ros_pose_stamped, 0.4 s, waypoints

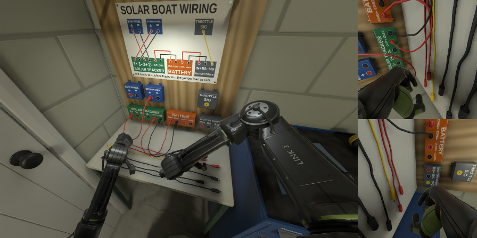R 406 -139 85, -5 -76 -64, 99 -10 3, 11, tips 18 29 106, 17 65 108, 6 44 74, -10 40 66, -21 39 59. L 531 309 63, 35 76 -56, -87 48 11, 11, tips 18 -28 106, 18 -65 108, 6 -44 74, -10 -41 65, -22 -39 59. Base. Head -2 39. Camera 108 -2 584, 77 -3 -63, -3 -100 0
right_pose: {position: {x: 0.4061, y: -0.1388, z: 0.0853}, orientation: {x: 0.675, y: 0.605, z: -0.303, w: 0.294}}
right_gripper: {position: 0.0106}
right_thumb: {thumb_x: 0.0178, thumb_y: 0.0289, thumb_z: 0.1065}
right_index: {index_x: 0.0175, index_y: 0.0653, index_z: 0.1076}
right_middle: {middle_x: 0.0062, middle_y: 0.0437, middle_z: 0.0738}
right_ring: {ring_x: -0.0095, ring_y: 0.0399, ring_z: 0.0657}
right_little: {little_x: -0.0214, little_y: 0.0388, little_z: 0.0593}
left_pose: {position: {x: 0.5310, y: 0.3095, z: 0.0631}, orientation: {x: -0.425, y: 0.773, z: 0.281, w: 0.378}}
left_gripper: {position: 0.0110}
left_thumb: {thumb_x: 0.0179, thumb_y: -0.0285, thumb_z: 0.1063}
left_index: {index_x: 0.0180, index_y: -0.0652, index_z: 0.1081}
left_middle: {middle_x: 0.0064, middle_y: -0.0436, middle_z: 0.0740}
left_ring: {ring_x: -0.0103, ring_y: -0.0406, ring_z: 0.0655}
left_little: {little_x: -0.0218, little_y: -0.0395, little_z: 0.0592}
base: {forward: 0.0000, left: 0.0000, turn_left: 0.000}
head: {pan: -0.034, tilt: 0.682}

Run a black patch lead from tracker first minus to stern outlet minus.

right_pose: {position: {x: 0.3678, y: -0.1813, z: 0.0559}, orientation: {x: 0.726, y: 0.535, z: -0.349, w: 0.255}}
right_thumb: {thumb_x: 0.0180, thumb_y: 0.0289, thumb_z: 0.1059}
right_index: {index_x: 0.0174, index_y: 0.0650, index_z: 0.1075}
right_middle: {middle_x: 0.0062, middle_y: 0.0432, middle_z: 0.0735}
right_ring: {ring_x: -0.0096, ring_y: 0.0402, ring_z: 0.0649}
right_little: {little_x: -0.0212, little_y: 0.0388, little_z: 0.0593}
left_pose: {position: {x: 0.5059, y: 0.3127, z: 0.0559}, orientation: {x: -0.521, y: 0.736, z: 0.253, w: 0.350}}
left_thumb: {thumb_x: 0.0179, thumb_y: -0.0285, thumb_z: 0.1062}
left_middle: {middle_x: 0.0064, middle_y: -0.0440, middle_z: 0.0736}
left_ring: {ring_x: -0.0103, ring_y: -0.0406, ring_z: 0.0651}
left_little: {little_x: -0.0216, little_y: -0.0395, little_z: 0.0592}
base: {forward: 0.0001, left: -0.0001, turn_left: 0.000}
head: {pan: -0.032, tilt: 0.681}
